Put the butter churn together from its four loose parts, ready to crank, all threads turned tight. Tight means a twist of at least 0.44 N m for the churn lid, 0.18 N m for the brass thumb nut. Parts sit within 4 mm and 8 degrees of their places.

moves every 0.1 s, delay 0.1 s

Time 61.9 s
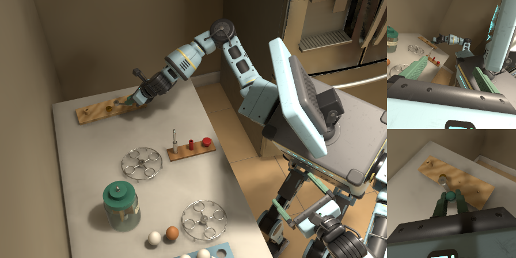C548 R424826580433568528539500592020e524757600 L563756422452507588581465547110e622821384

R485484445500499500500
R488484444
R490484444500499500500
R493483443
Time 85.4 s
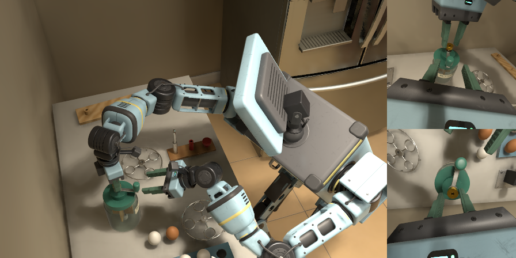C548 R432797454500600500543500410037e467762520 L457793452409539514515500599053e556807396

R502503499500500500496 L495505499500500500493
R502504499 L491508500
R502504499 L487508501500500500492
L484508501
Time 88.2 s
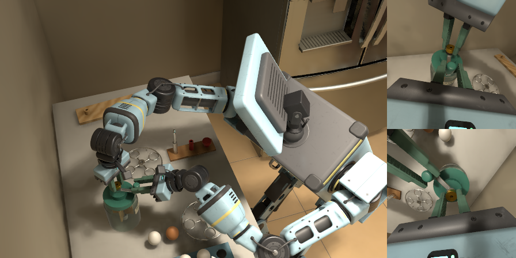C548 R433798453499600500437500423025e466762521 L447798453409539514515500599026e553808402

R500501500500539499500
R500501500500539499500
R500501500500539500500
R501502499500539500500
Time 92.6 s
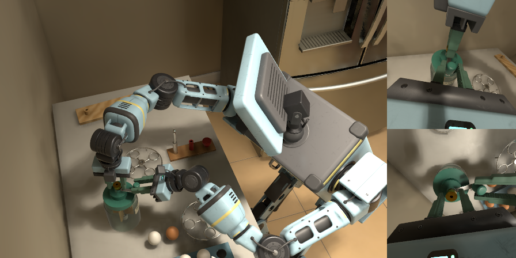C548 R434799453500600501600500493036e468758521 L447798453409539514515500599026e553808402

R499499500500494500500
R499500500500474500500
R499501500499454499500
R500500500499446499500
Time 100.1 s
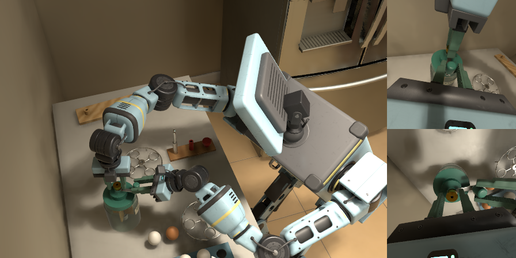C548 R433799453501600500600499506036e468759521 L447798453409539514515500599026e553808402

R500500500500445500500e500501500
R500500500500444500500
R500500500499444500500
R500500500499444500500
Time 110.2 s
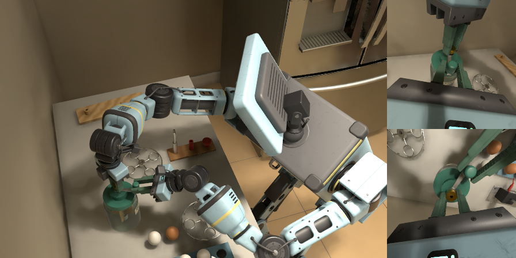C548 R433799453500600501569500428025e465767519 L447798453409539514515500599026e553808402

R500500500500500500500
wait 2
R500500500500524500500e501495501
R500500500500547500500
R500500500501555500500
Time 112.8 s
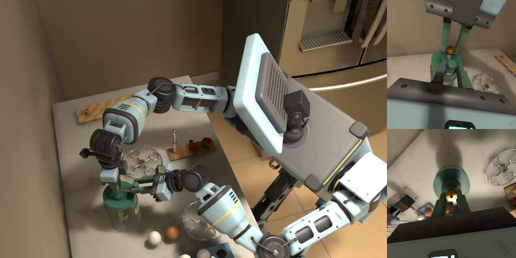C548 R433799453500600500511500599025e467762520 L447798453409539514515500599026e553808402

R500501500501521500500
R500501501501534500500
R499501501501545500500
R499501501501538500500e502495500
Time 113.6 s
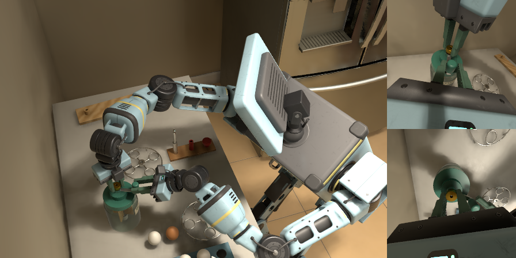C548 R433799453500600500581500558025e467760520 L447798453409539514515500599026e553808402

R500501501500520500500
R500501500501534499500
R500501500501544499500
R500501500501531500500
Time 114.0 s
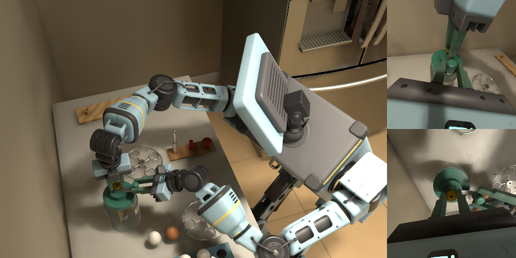C548 R433799453500600500598500519025e468759521 L447798453409539514515500599026e553808402

hold
hold
R500501501500500499500
hold
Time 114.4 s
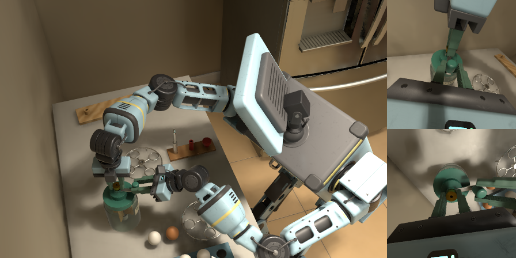C548 R433799453500600501600500500025e468759520 L447798453409539514515500599026e553808402

hold
R500501500500499500511
hold
hold
hold
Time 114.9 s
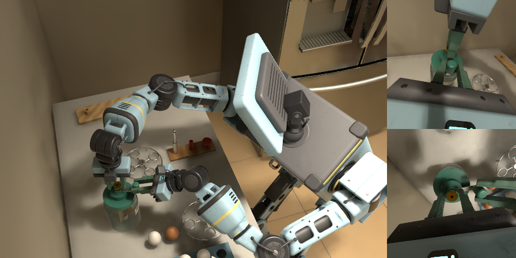C548 R433800453500600500600500500036e468759521 L447798453409539514515500599026e553808402

R500499500500496500500
R501499500500476500500
R501499500500455500500
R500500500500446500500
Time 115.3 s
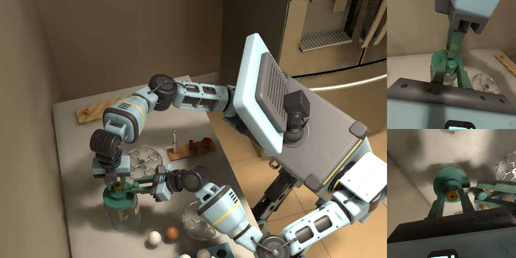C548 R434799453500600501597500525036e467759521 L447798453409539514515500599026e553808402

R500500500499444500500e499502501
R500500500499443500500
R500499500500443500500
R500500500500443500500
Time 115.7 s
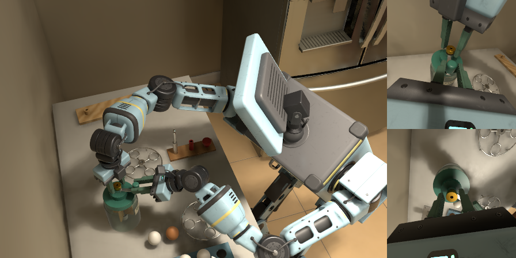C548 R434799453500600500555500584036e467760521 L447798453409539514515500599026e553808401

R500501500500443500500
R500501500500444500500
R500500500499444500500e499501500
R500499500499443500500
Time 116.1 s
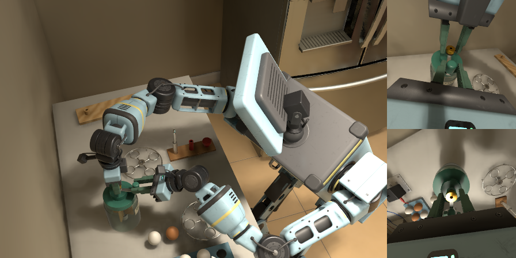C548 R433799453500600501473499596036e466763520 L447798453409539514515500599026e553808402

R500500500500443500500
R500501500500443500500
R500500500499443500500
R500500500499444500500
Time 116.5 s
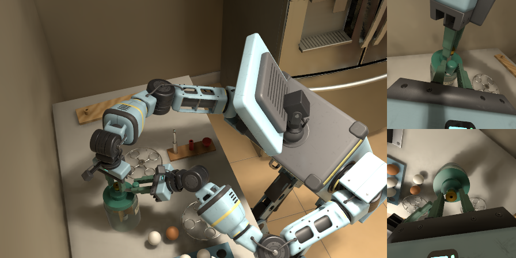C548 R433799453500600501409500542036e466764520 L447798453409539514515500599026e553808402

R500500500500444500500e500500498
R500500500500443500500
R500499500499443500500
R500500500500444500500
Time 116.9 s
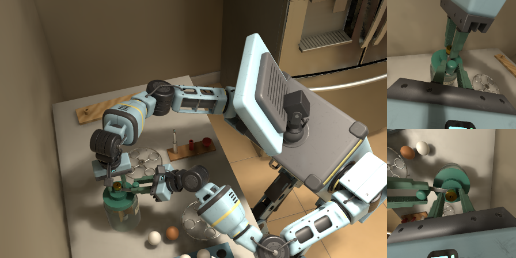C548 R434799453500600500409501459036e466764520 L447798453409539514515500599026e553808401

R500501500500444500500
R500500499499443500500
R500500500499447500464
R500500500500467500500e501497500
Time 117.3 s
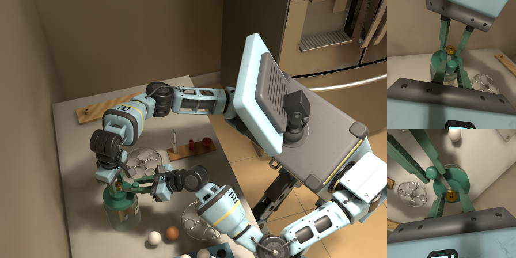C548 R433799453500600500481500402035e465767520 L447798453409539514515500599026e553808401

hold
R500500500500498500500
hold
hold
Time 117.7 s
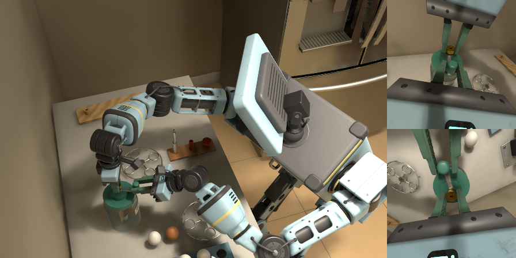C548 R434799453500600500500500400024e465765520 L447798453409539514515500599026e553808401

hold
R500500500501524500500
R500500500501548500500
R500500500501556500500
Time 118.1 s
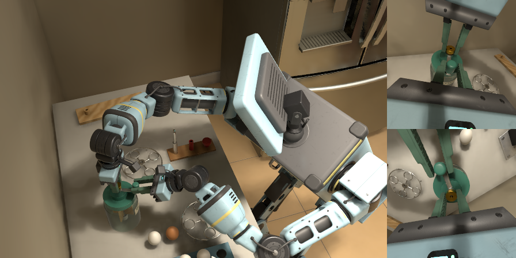C548 R434799453500600500476500403024e465765520 L447798453409539514515500599026e553808401

R500500500501557500500
R500500501501557500500
R500500501501557500500
R500500500501557500500
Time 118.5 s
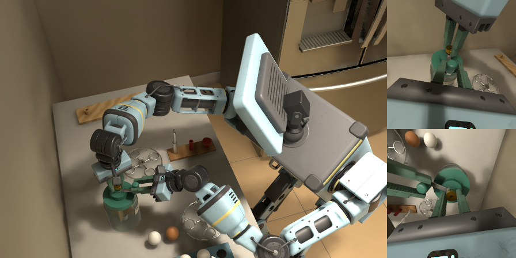C548 R433799453500600500411500455024e466765520 L447798453409539514515500599026e553808402

R500500500501557500500e502495500
R500500500500557500500
R500500500500557500500
R500500500500557500500
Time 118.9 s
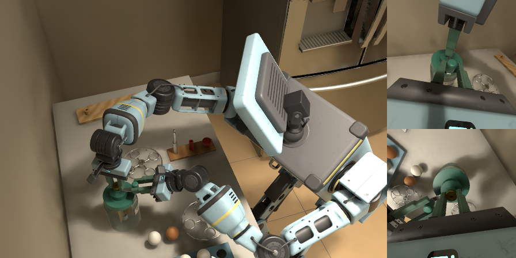C548 R433799453500600500408500538024e466763520 L447798453409539514515500599026e553808402

R500500500500557500500
R500500500500557500500
R500500500500557500500e501496500
R500500500500557499500
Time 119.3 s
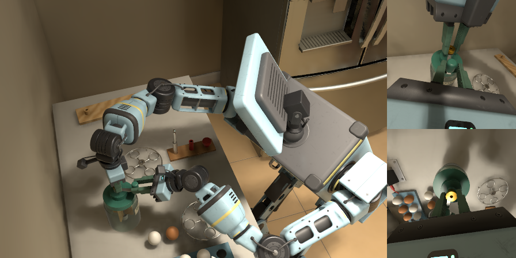C548 R433799453500600500469500595024e466763521 L447798453409539514515500599026e553808402

R500500500500555499500
R500500500500544500500
R500500500501531500500
R500500500501517500500
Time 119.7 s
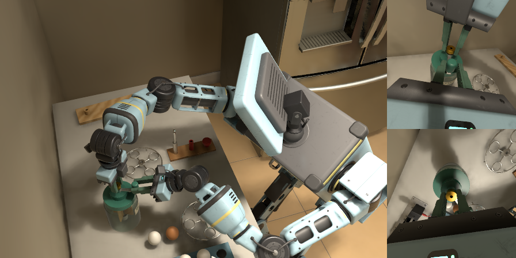C548 R434799453500600500539500592024e467762521 L447798453409539514515500599026e553808401

hold
hold
R500500500500514500500e501496500
R500500500500525500500
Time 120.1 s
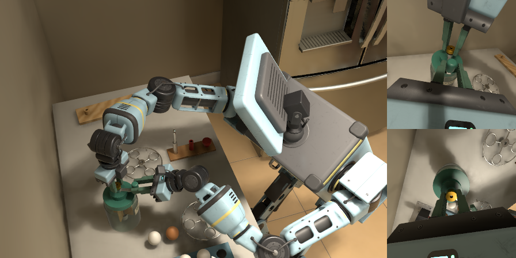C548 R433799453500600501550499586024e467761521 L447798453409539514515500599026e553808401

R500500500500518500500
R500500500500507500500
hold
hold
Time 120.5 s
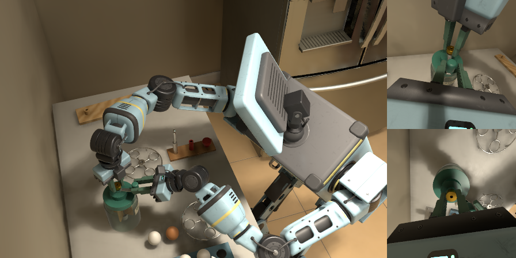C548 R434799453500600500568500573023e467760521 L447798452409539513515500599027e553808401

R500500500500500500513
hold
hold
hold
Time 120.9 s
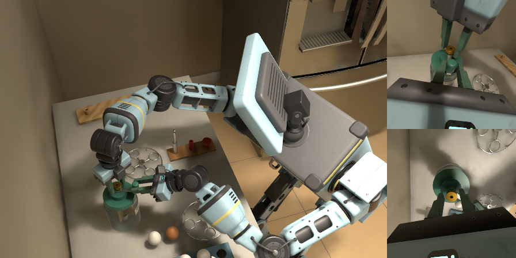C548 R434799453500600500568500573036e467760521 L447798453409539514515500599026e553808402

R500500500500496500500
R500500500500475500500
R500500500500453500500
R499501500500443500500
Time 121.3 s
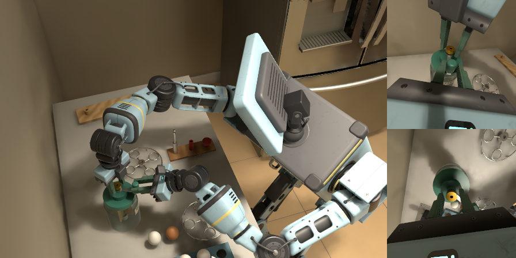C548 R434799453500600500537500593036e467761521 L447798453409539514515500599026e553808402

R500501500500441500500
R500500500500441500500e500502500
R500499500499441500500
R500500500499442500500
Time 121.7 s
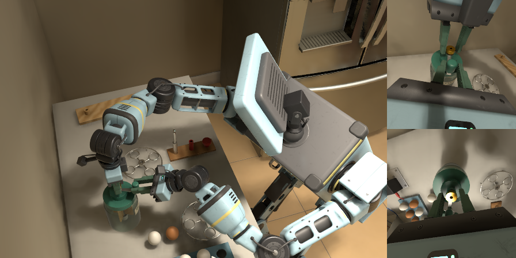C548 R433800453500600501461500592036e466762521 L447798453409539514515500599026e553808402

R500500500500443500500
R500500500500443500500
R500500499500443500500
R500500500499443500500e500500501
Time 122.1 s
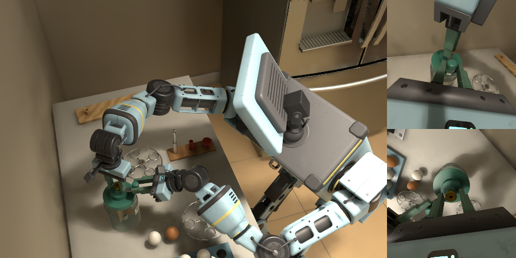C548 R433799453500600500405500530036e466764520 L447798453409539514515500599026e553808402

R500500500499444500500
R500500500500444500500
R500500500500444500464
R500500500500458500500
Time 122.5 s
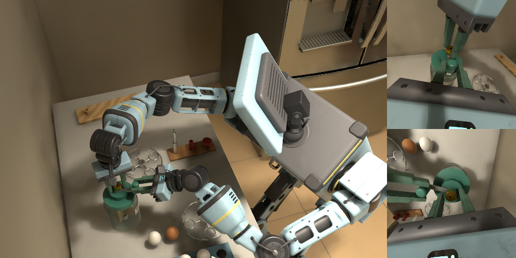C548 R433799453500600501415500448036e466765520 L447798453409539514515500599026e553808401

R500501500500481500500
R500501500
hold
hold
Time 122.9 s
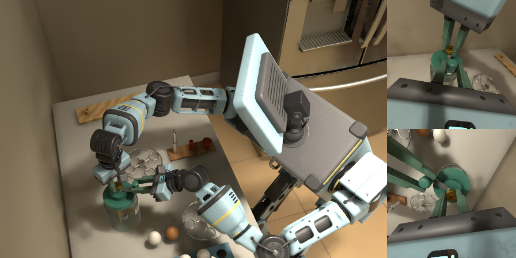C548 R433799453500600500432500427023e466765520 L447798453409539514515500599026e553808402

R500501500500522500500
R500501500500545500500
R500501500500553500500e501495501
R500501500501554500500
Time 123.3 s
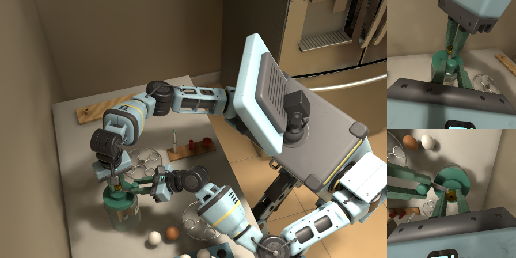C548 R434799453500600500408500461023e465765520 L447798452409539513514500599027e553808401

R499501499501555499500
R499501499500556499500
R499501498500556500500
R500501500500555500500
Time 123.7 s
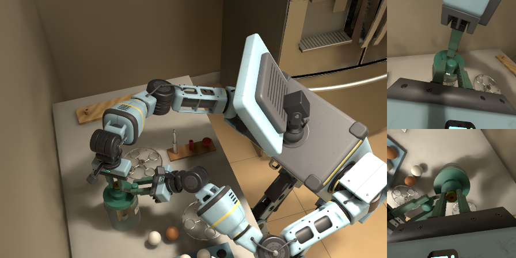C548 R433799453500600501408500539025e466764520 L447798452409539513514500599027e553808401

R500502500500555500500
R500502500500555500500
R501501500500554500500e501495501
R501501500500552500500
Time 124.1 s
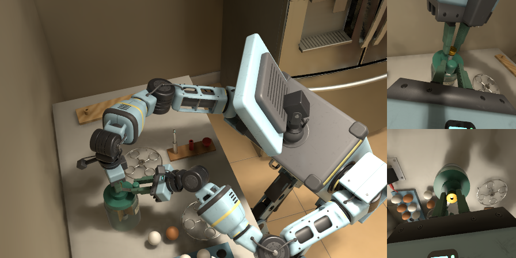C548 R433799453500600500465500594023e466763521 L447798452409539513515500599027e553808401

R501501499501543499500
R501501499501531499500
R501501499500517500500
hold
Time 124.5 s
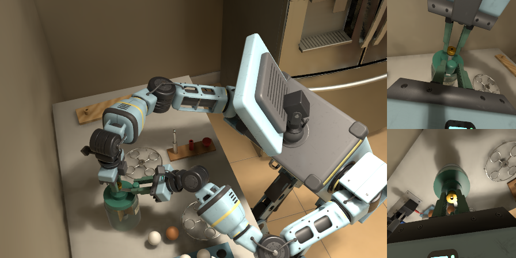C548 R433799454500600500520500598023e467762521 L447798452409539513515500599027e553808401

hold
R501501498500513500500
R501501498500525500500
R501501498500529500500
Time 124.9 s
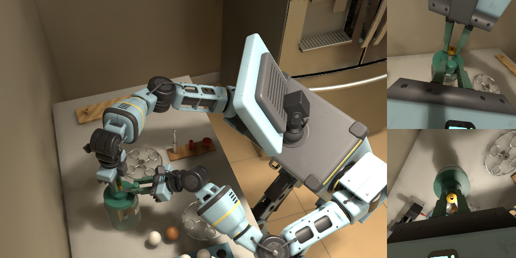C548 R433799454500600500535500594023e467761521 L447798452409539513514500599027e553808401

R501501498500528500500
R501501498500518500500
R501501498500507499500
hold
